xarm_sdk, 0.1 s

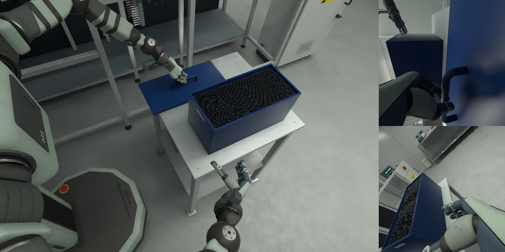R 523 -250 601, 18 98 -9, 87 -20 -45, 81, tips 13 -10 103, 18 89 104, 3 90 105, -11 90 102. L 621 215 455, 64 -8 -76, 0 99 -10, 0, tips 13 -31 104, 13 -47 105, 5 -38 53, -8 -35 48. Camera 296 -414 1172, 27 47 -84, 89 -46 3
right.set_servo_cartesian([522.6, -249.5, 601.2, -101.2, -62.7, -0.5])
right.set_gripper_position(850)
right.move_thumb(12.5, -10.4, 103.3)
right.move_index(17.8, 89.0, 104.3)
right.move_middle(3.3, 89.6, 105.3)
right.move_ring(-10.6, 89.9, 102.2)
left.set_servo_cartesian([620.9, 214.5, 455.4, -172.3, 39.8, -174.9])
left.set_gripper_position(0)
left.move_thumb(12.8, -31.4, 104.5)
left.move_index(13.4, -47.3, 105.4)
left.move_middle(5.5, -37.8, 53.3)
left.move_ring(-8.3, -34.6, 48.1)

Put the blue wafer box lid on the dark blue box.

right.set_servo_cartesian([522.5, -249.5, 601.2, -101.2, -62.7, -0.5])
left.set_servo_cartesian([620.8, 214.4, 462.3, -172.3, 39.8, -174.9])
left.move_thumb(13.7, -45.0, 99.6)
left.move_index(15.4, -34.3, 100.2)
left.move_middle(5.5, -38.1, 52.7)
left.move_ring(-8.3, -35.0, 47.5)
